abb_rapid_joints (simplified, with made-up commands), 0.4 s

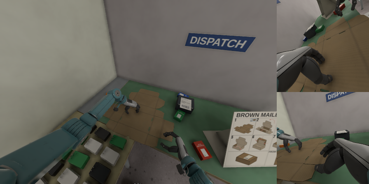R joints -16 27 -26 117 -25 -18 99, 387 -108 44, 40 72 -56, 91 -36 19, 39, tips 15 20 125, 21 74 125, 4 74 125. L joints 50 11 -30 54 59 -69 -60, 576 115 17, 1 0 -100, -33 94 -1, 54, tips 16 -12 124, 21 -81 125, 4 -80 125. Torso joints 318. Base. Camera 146 11 602, 75 10 -65, 13 -99 0
T_ROB_R: MoveAbsJ [-15.5,27.5,-26.1,117.2,-25.1,-18.1,99.1], v10, fine, tool0;
T_ROB_R: g_MoveTo 38.8;
T_ROB_R: Set_thumb [15.1,20.0,124.6];
T_ROB_R: Set_index [21.0,73.9,125.2];
T_ROB_R: Set_middle [4.3,73.9,125.2];
T_ROB_L: MoveAbsJ [49.8,11.3,-30.1,54.0,59.4,-69.0,-60.2], v10, fine, tool0;
T_ROB_L: g_MoveTo 53.6;
T_ROB_L: Set_thumb [15.6,-12.3,123.7];
T_ROB_L: Set_index [21.4,-81.5,124.9];
T_ROB_L: Set_middle [4.0,-80.4,124.8];
Set_torso [318.1];
Set_base [0.0,0.0,0.0];

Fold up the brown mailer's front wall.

T_ROB_R: MoveAbsJ [-12.4,26.4,-36.6,122.3,-40.0,-29.6,83.0], v150, fine, tool0;
T_ROB_R: g_MoveTo 79.8;
T_ROB_R: Set_thumb [15.0,-0.4,124.7];
T_ROB_R: Set_index [21.0,93.6,125.3];
T_ROB_R: Set_middle [4.3,93.6,125.3];
T_ROB_L: MoveAbsJ [49.5,11.0,-30.0,52.2,59.7,-68.2,-61.7], v20, fine, tool0;
T_ROB_L: g_MoveTo 54.1;
T_ROB_L: Set_thumb [14.8,-12.6,123.9];
T_ROB_L: Set_index [21.4,-82.3,125.1];
T_ROB_L: Set_middle [4.1,-81.6,125.4];
Set_base [-0.2,0.0,0.0];
